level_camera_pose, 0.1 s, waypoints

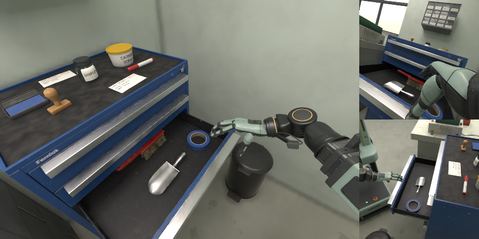R 139 465 375, -56 83 -7, -77 -48 42, 96, tips 15 -12 123, 21 106 124, 4 106 125, -13 107 122. Camera 1268, -4 67 74, 100 6 0
R535616344444583493423452542096t500500500i500500500m500500500r500500500

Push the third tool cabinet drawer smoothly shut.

R537633333451587496413451506096
